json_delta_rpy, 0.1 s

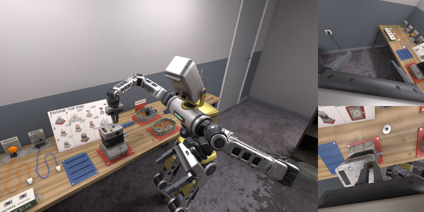R 407 -324 237, 0 0 -100, -98 -21 0, 13. L 403 347 422, 80 -17 -58, -21 -98 0, 110. Base. Camera 619 680 893, -42 -77 -47, -89 46 4

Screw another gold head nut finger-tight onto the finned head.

{"right": {"rotation": {"roll": 0.0, "pitch": 0.0, "yaw": -12.5}, "grip": 0.00}}
